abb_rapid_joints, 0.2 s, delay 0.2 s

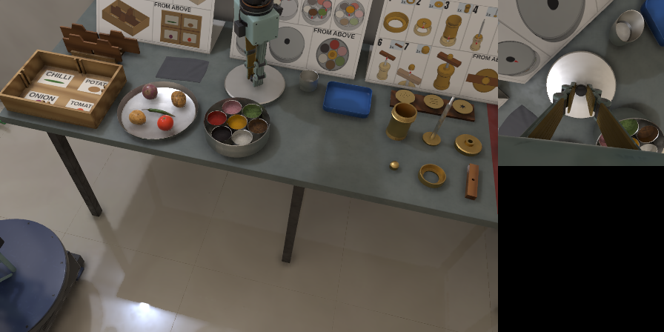R joints -41 72 65 0 43 0, 774 651 44, 0 0 -100, 66 -75 0, 28. Torso joints 262. Base. Camera 997 -366 955, -14 59 -80, 97 24 1
MoveAbsJ [-41.2,71.5,65.0,0.0,43.3,0.0], vmax, fine, tool0;
g_MoveTo 28.4;
Set_torso [261.8];
Set_base [0.0,0.0,0.0];

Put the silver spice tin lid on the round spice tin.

MoveAbsJ [-40.6,65.9,68.3,0.0,45.8,-0.7], vmax, fine, tool0;
g_MoveTo 0.3;
Set_base [0.1,0.0,0.0];
